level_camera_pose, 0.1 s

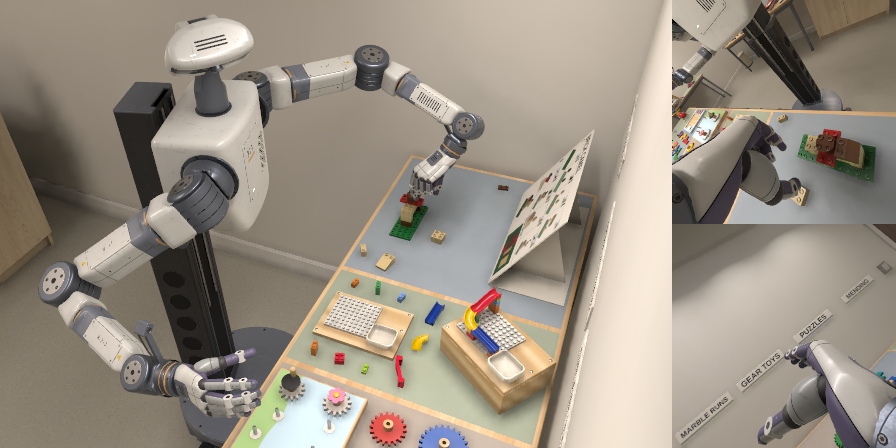R -180 878 665, 97 -9 21, 16 -39 -91, 96, tips 15 -12 123, 21 106 124, 4 106 125, -13 107 122, -28 104 102. L 206 1075 1392, 1 100 -1, 94 0 35, 28, tips 15 -17 124, 15 -76 125, 6 -43 74, -10 -40 66, -21 -39 59. Base. Camera 1206, -3 64 76, 100 4 0
R455719416597491521516461409096t500500500i500500500m500500500r500500500l500500500 L551769598501600499594500535028t500500500i500500500m500500500r500500500l500500500 B500500500

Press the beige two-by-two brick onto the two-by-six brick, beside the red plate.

R455720416 L553770596505600492588500548028r500500499
